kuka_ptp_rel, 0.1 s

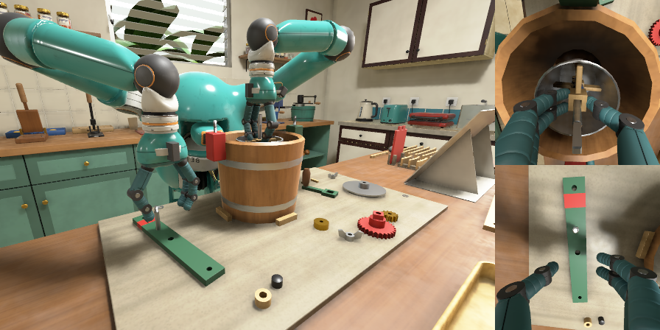R joints 129 58 -101 96 -72 75 122, 530 -136 94, -1 -2 -100, -47 88 -1, 56, tips 0 -37 146, 12 36 147, -12 36 147. L joints 140 64 -91 114 -63 83 91, 424 97 198, 0 -1 -100, 97 25 -1, 21, tips 0 19 145, 12 -19 146, -12 -19 146. Torso joints 385. Base. Camera 967 -123 296, -91 31 -28, 33 95 0

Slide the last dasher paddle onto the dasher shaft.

R: GRIP(56.1)
L: PTP_REL {A1 -0.33, A2 -0.06, A3 -0.11, A4 0.23, A5 -0.37, A6 -0.33, A7 0.17}
L: GRIP(6.3)
